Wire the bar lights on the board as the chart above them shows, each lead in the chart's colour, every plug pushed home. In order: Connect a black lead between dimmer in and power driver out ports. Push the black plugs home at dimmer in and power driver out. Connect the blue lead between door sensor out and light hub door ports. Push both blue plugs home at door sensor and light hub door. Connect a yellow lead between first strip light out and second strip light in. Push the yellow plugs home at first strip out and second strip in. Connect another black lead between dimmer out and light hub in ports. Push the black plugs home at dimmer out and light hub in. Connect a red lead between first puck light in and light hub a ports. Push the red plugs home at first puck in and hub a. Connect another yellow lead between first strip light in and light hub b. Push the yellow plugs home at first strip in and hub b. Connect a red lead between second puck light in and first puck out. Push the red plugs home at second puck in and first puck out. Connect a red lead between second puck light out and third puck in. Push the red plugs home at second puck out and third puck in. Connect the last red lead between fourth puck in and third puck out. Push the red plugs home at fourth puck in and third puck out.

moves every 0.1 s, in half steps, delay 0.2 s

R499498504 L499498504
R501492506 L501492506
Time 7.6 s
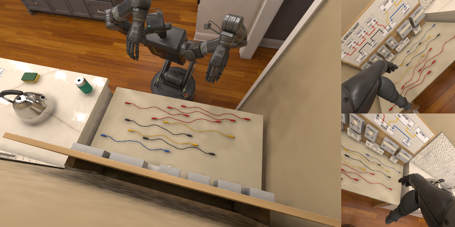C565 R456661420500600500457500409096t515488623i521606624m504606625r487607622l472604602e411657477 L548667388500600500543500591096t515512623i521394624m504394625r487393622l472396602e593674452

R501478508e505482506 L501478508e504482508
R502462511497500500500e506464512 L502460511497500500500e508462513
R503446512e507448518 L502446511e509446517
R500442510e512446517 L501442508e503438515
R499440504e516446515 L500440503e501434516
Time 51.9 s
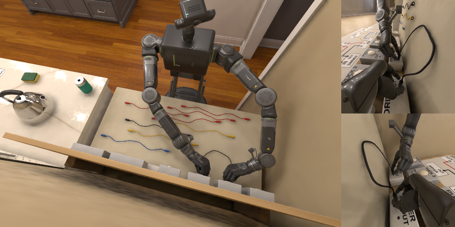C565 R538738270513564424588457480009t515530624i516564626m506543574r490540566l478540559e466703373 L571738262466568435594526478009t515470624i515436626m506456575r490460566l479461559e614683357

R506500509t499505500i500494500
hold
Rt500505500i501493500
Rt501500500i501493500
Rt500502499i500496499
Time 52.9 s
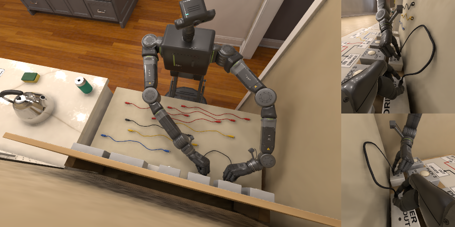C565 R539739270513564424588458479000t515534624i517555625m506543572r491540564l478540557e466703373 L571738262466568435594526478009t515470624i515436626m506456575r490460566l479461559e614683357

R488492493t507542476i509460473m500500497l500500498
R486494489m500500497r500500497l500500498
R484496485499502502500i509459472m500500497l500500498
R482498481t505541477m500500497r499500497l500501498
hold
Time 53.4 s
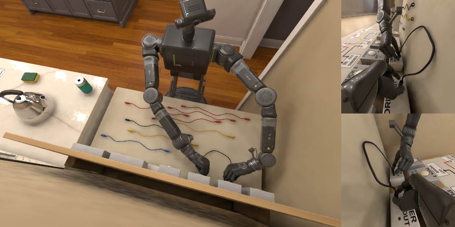C565 R539739269514564425588457480000t516536624i516556625m506543568r491540560l479540554e468705374 L571738262466568435594526478009t515470624i515436626m506456575r490460566l479461559e614683357

R484496488t505541476m500500497r500501498l500501498
hold
hold
Rm500501499r499501499l500501499
R484496491
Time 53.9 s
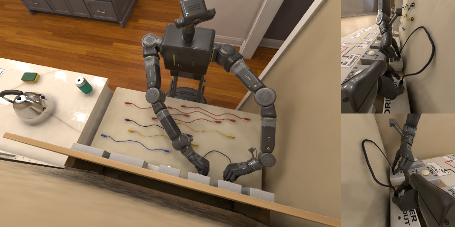C565 R538739268514564425589458480000t517536623i517556625m507544563r490541557l478541551e471706374 L571738262466568435594526478009t515470624i515436626m506456575r490460566l479461559e614683357

R491494498
R497494508t502532484i506467481r500501500
R498494509t501512496i502488495
Rt501500500i500501500r500499500
Rt502499500i500501500r500499500
Rt501498500i500501500
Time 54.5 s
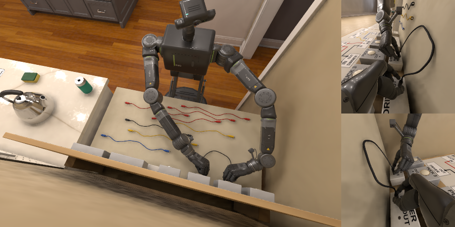C565 R538739269513564424588458479000t516536624i517557626m507544563r490542556l478542551e467705373 L571739262466568436594526478009t515470624i515436626m506456575r490460566l479461559e614683356

Rt501498500i500501500
Rt500496500i499504500m500500502r500500502l500499501
Rt499496500i499505499r500500504l501498503
Rt498497500i499503499m500499507r500501505l501498506
Ri499501500m500499504r500499505l500499503
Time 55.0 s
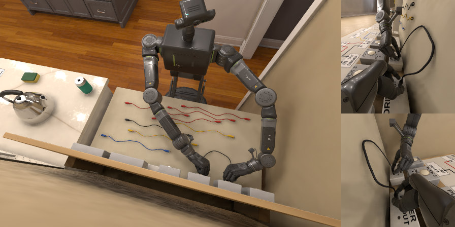C565 R538739269513564424588458479005t517532624i517561626m507544563r490541557l478542551e467704373 L571738262466568435594526478009t515470624i515436626m506456575r490460566l479461559e614683357

Rm500498505r500499504l500500502
Rm500499504r500499503l500500502
Rr500500502
Rr500500502
Rm500501502l500500502
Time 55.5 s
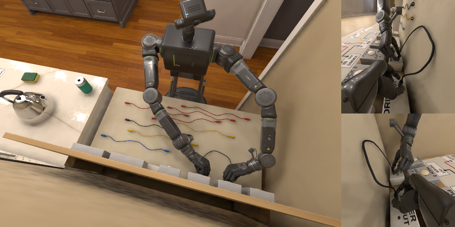C565 R538739269513564424588458479009t516529624i515564626m507542570r490540564l478540556e467704373 L571738262466568435594526478009t515470624i515436626m506456575r490460566l479461559e614683357

hold
R500494507502500501500 L498496503500498500500
R500490510503498502500m499501501 L497492508500496500500
R500482513505498506500l501499501 L494488511500494500500
R499476517509496512500 L493482515500492500500
R493464525514496518500 L486474522499486502500
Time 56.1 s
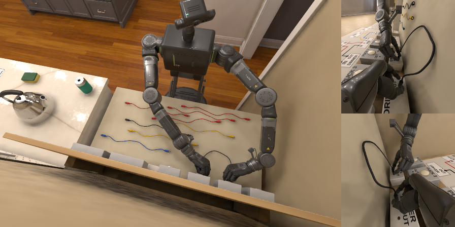C565 R538738269512565425589459479009t516529624i515564626m507543574r490540566l478540559e467703373 L571738262467568435594526479009t515470624i515436626m506456575r490460566l479461559e615682357

R482454537520498523500 L477462533500480503500
R472448544519502525500e468410493 L469456541500478503500
R466450545514506518500e457436500 L467454540500478503500
R464460541508508509500e452462504 L468460536500480503500
R467468533502508504500e455472506 L473468529500484503500
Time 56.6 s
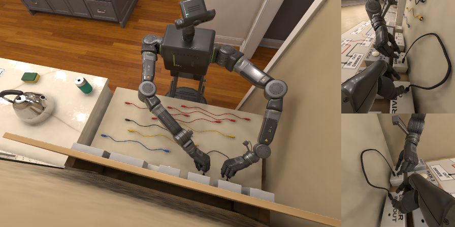C565 R536730276502575433594477477009t516529624i515564626m506544574r490540566l479539560e461683370 L567732268475568431596527492009t515470624i515436626m506456575r490460566l479461559e625675365

R471472531500510500500 L475472526500488503500
R471472531498510499500 L476474525500488503500
R461470538498514499500 L470466530500484503500
R448462546495518496500 L461458538500480503500
R433456555492526494500 L454450548500474503500
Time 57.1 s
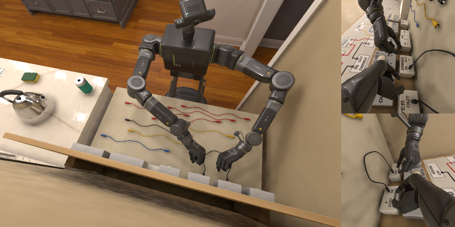C565 R527722284494576435593481469009t516529624i515564626m506544574r490540566l479539560e449675372 L561724275483568428595530505009t515470624i515436626m506456575r490460566l479461559e630669370

R424454560490532490500 L449446554500470503500
R422454563488534489500 L449446557500468503500e497468508
R426456564490536487500 L455452556502464504500e494490498
R441466558493532492500 L468462551502466504500e496506495
R462478544498526496500 L483474539500472503500e500518493
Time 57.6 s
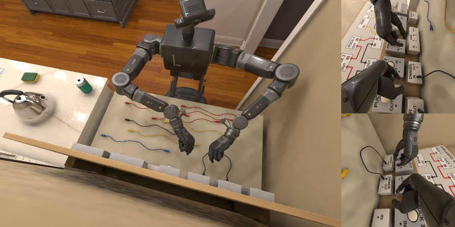C565 R510712297484572432583472451009t516529624i515564626m506544574r490540566l479539560e429676378 L550712286498568426591533527009t515470624i515436626m506456575r490460566l479461559e631660374

R482488527500516500500 L495486524499482502500e498514493
R493494512 L500492510e498508496
L500496503500498500500
hold
hold
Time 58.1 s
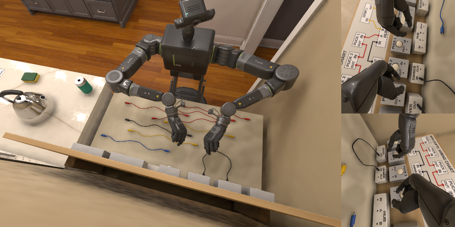C565 R501707306474570434571467438009t516529624i515564626m506544574r490540566l479539560e422676382 L547707294511568428582534545009t515470624i515436626m506456575r490460566l479461559e630663373

hold
L498498503
R500500500
hold
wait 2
B500499500
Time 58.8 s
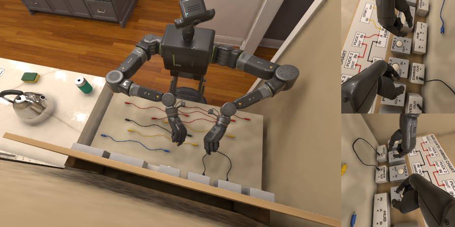C565 R502707306474571434571468437009t516529624i515564626m506544574r490540566l479539560e422676381 L547707294511568428582534545009t515470624i515436626m506456575r490460566l479461559e630663373

B501492499
B501481497
B501475497
B501481498
hold
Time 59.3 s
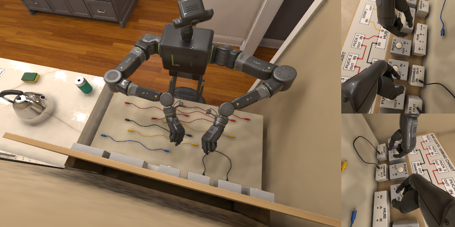C565 R497707307473571434571468437009t516529624i515564626m506544574r490540566l479539560e418676382 L542707294510569428582535545009t515470624i515436626m506456575r490460566l479461559e627663373

hold
hold
hold
hold
hold
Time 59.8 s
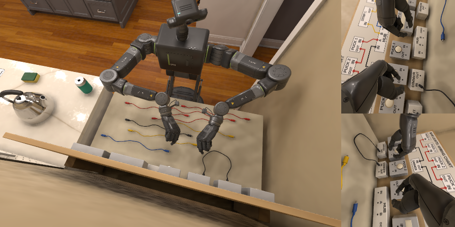C565 R494707307474571434571468437009t516529624i515564626m506544574r490540566l479539560e414676383 L538707295510569428582535545009t515470624i515436626m506456575r490460566l479461559e622663374

hold
hold
hold
hold
hold
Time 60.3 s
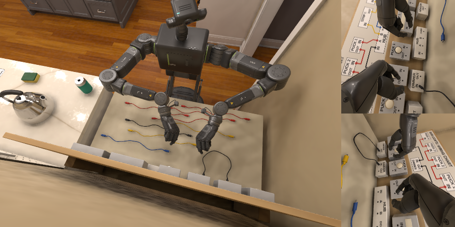C565 R492707307474571434571468437009t516529624i515564626m506544574r490540566l479539560e414676383 L537707295510568428583534544009t515470624i515436626m506456575r490460566l479461559e622663373

R484498505504504505500 L489498504501496498500
R467500507510508510500 L481500505504492495500
R440504512518514516500 L467504507506488492500
R419508517521520519500 L456508509506484489500
R406510521521522519500e473470522 L446510514507482490500
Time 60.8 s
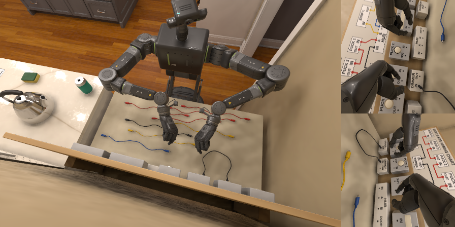C565 R488707308468572439570474433009t516529624i515564626m506544574r490540566l479539560e413675384 L535707296514570429582532548009t515470624i515436626m506456575r490460566l479461559e620662372

R399512524521524516500e468476526 L445512516507480490500
R398514525518524513500e467486527 L445512516506480492500
R398516528516524512500e461494531 L447516517506480492500
R397516527513524510500e458496536 L445518519505480494500
R398518525512524507500e461500535 L445520519505482494500
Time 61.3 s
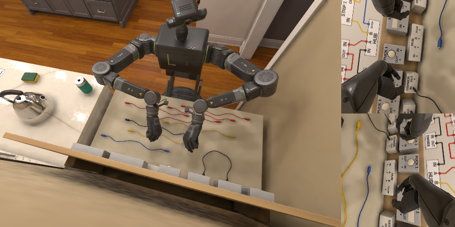C565 R463711314448575460557496418009t516529624i515564626m506544574r490540566l479539560e406669390 L523711299530572437575523562009t515470624i515436626m506456575r490460566l479461559e602656361

R398520525511524506500 L447520517505482494500
R398522528508524506500 L448520518505482494500
R398524528505524504500 L448524518504480495500e410506479
R399524526503524502500 L448524516504480495500e409508484
R399528524503526502500 L449528514504480495500e410514487
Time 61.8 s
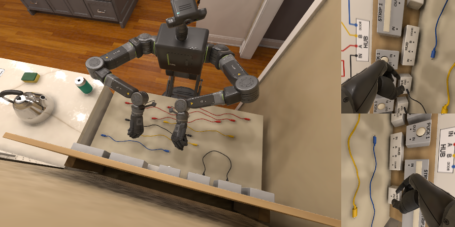C565 R437717321437575478539506408009t516529624i515564626m506544574r490540566l479539560e395670399 L510717303544572447565516575009t515470624i515436626m506456575r490460566l479461559e581655353

R400528522500526503500 L449528514502480497500
R400532522498528503500e474514538 L450532512502480497500
R401534521495530504500 L450534510502478497500
R404538517492532504500 L450538507502476497500
R408544513490534503500 L453544502501474496500
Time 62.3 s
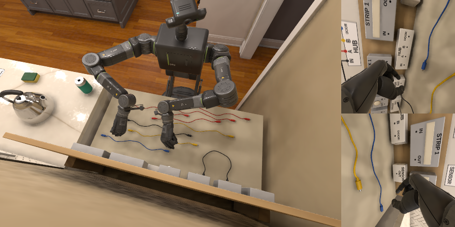C565 R411725327433574494517507402009t516529624i515564626m506544574r490540566l479539560e386674410 L497724307555572458551511585009t515470624i515436626m506456575r490460566l479461559e558659350

R418544503488534506500 L458544493501474496500
R431544495487534508500 L464544488501474496500e429570511
R456538489488530506500 L475540486501478496500e444576510
R472530487491524506500 L487534485500482497500e460570510
R487520488492518507500 L494522485498486499500e467550510
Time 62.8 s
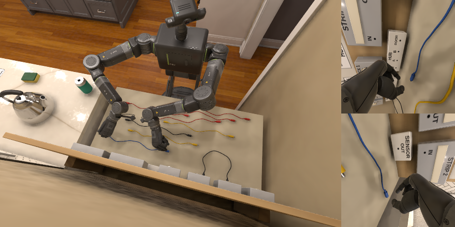C565 R389736329430571507487498401009t516529624i515564626m506544574r490540566l479539560e384681414 L486736306566570473530508595009t515470624i515436626m506456575r490460566l479461559e537672351

R494514491494512505500 L496516489498490499500e477536510
R499506494 Le485520506
R501500498499502502500
L503498500500500500500
hold
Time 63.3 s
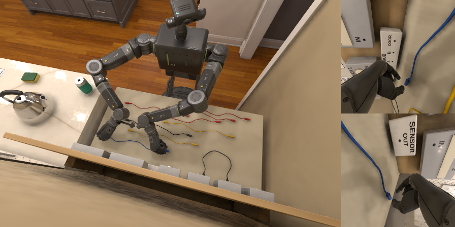C565 R386741326429570512476492403009t516529624i515564626m506544574r490540566l479539560e387685409 L484741303569569479521508597009t515470624i515436626m506456575r490460566l479461559e530684354

hold
hold
L503496502
hold
R504496501
L502498501
